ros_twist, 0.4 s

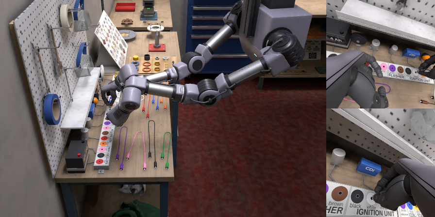R 725 -152 68, 5 -4 -100, 85 -52 6, 2, tips 15 37 124, 21 53 125, 5 56 126, -12 43 56, -28 40 51. L 680 42 128, -29 -72 -63, -86 -9 50, 10, tips 15 -29 109, 22 -64 110, 5 -43 74, -11 -40 66, -27 -37 59. Base. Camera 731 1296 1000, -16 -81 -56, -98 19 0

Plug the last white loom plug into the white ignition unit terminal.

right_twist: {linear: {x: -0.003, y: 0.000, z: -0.025}, angular: {x: -0.01, y: 0.00, z: 0.00}}
right_gripper: {position: 0.000}
right_thumb: {thumb_x: 0.000, thumb_y: 0.000, thumb_z: 0.000}
right_index: {index_x: 0.000, index_y: 0.000, index_z: 0.000}
right_middle: {middle_x: 0.000, middle_y: 0.000, middle_z: 0.000}
right_ring: {ring_x: 0.000, ring_y: 0.000, ring_z: 0.000}
right_little: {little_x: 0.000, little_y: 0.000, little_z: 0.000}
left_twist: {linear: {x: 0.000, y: 0.000, z: 0.000}, angular: {x: 0.00, y: 0.00, z: 0.00}}
left_gripper: {position: 0.010}
left_thumb: {thumb_x: 0.000, thumb_y: 0.000, thumb_z: 0.000}
left_index: {index_x: 0.000, index_y: 0.000, index_z: 0.000}
left_middle: {middle_x: 0.000, middle_y: 0.000, middle_z: 0.000}
left_ring: {ring_x: 0.000, ring_y: 0.000, ring_z: 0.000}
left_little: {little_x: 0.000, little_y: 0.000, little_z: 0.000}
cmd_vel: {linear: {x: 0.000, y: 0.000}, angular: {z: 0.000}}
